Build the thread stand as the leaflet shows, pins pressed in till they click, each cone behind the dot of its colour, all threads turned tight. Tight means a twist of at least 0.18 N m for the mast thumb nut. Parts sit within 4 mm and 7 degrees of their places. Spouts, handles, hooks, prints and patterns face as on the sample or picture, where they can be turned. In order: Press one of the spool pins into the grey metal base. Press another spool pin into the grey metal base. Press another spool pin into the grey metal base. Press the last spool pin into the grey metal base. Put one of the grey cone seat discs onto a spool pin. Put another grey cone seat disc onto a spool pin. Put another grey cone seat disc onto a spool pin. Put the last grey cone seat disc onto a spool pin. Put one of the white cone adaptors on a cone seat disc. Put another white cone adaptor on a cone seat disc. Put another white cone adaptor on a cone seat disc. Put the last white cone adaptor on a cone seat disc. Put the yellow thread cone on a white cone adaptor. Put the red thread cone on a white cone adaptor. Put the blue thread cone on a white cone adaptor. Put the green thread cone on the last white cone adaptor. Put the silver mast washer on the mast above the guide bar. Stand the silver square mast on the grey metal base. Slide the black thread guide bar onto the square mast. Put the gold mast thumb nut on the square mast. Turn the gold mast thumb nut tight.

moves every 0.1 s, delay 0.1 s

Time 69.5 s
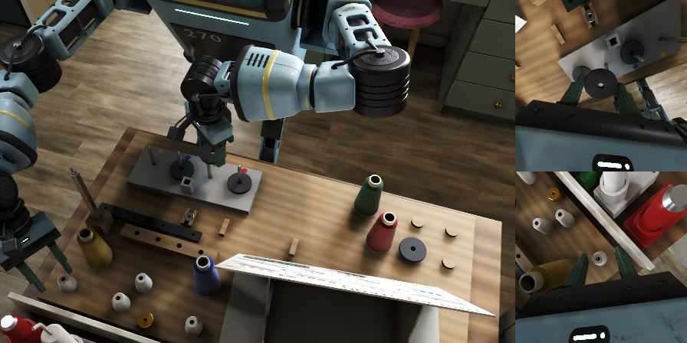C555 R408729340533587463425500433048e389675437 L480714407501600500446500584057e554644389

L498501500
hold
hold
L499505500
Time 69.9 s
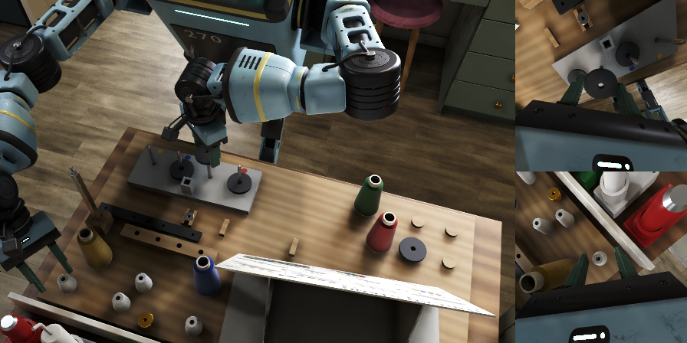C555 R408728340533587463425500433048e389675437 L478714407500600500447500585057e554644389

L499510501
L499511501
L500510500
L500511500
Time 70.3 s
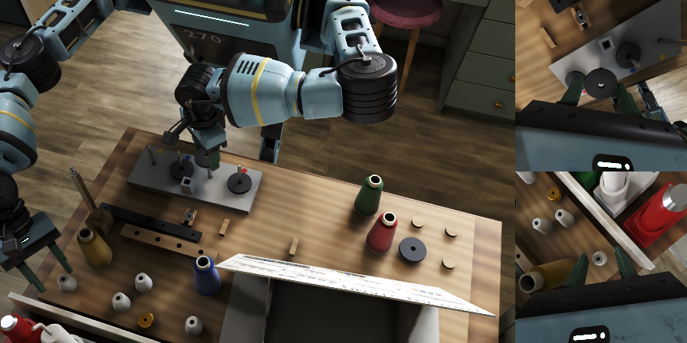C555 R408728340533587463425500433048e389675437 L478719407500600500447500585057e552647388

L500515500
L500522500
L501527500
L501528500
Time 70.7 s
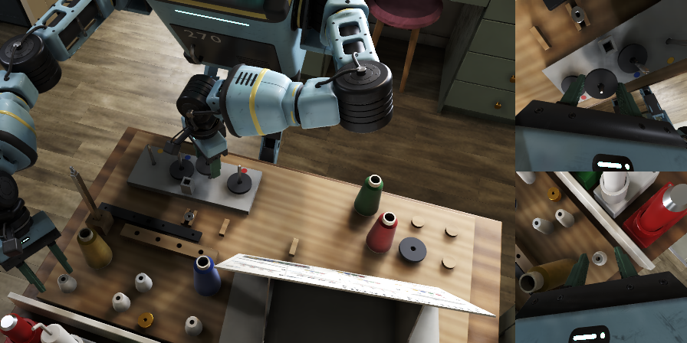C555 R408728340533587463425500433048e389675437 L478728407500600500447500585057e551652387

L501526500e497513498
L501519499e497508499
L500512499e496503500
Le498502500
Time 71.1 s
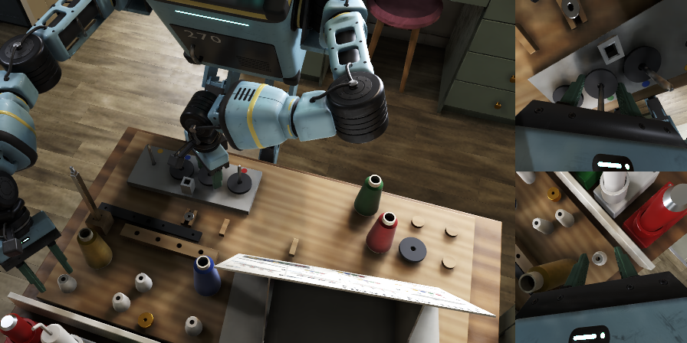C555 R408728340533587463425500433048e389675437 L478737407500600500447500585057e550656387

hold
L501501500
hold
L500500500
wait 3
